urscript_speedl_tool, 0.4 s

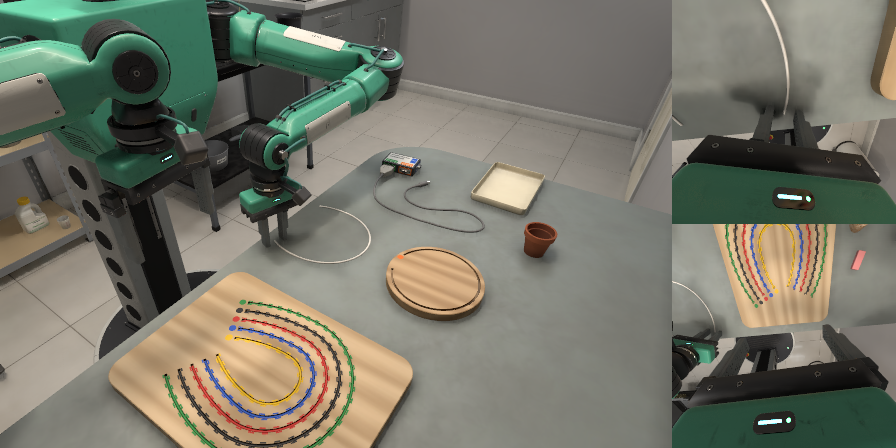R -211 331 438, 0 100 0, -50 0 -87, 110. L -127 549 694, -1 100 1, -79 0 -61, 30. Base. Camera 563, 0 60 80, 100 0 0

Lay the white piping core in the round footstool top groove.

speedl(in_tool([0.000, 0.000, 0.000, 0.00, 0.00, 0.00]), a=5) # right
rq_move(0) # right
speedl(in_tool([0.001, 0.000, 0.002, 0.00, 0.00, 0.00]), a=5) # left
rq_move(186) # left
set_base([0.000, 0.000, 0.000])
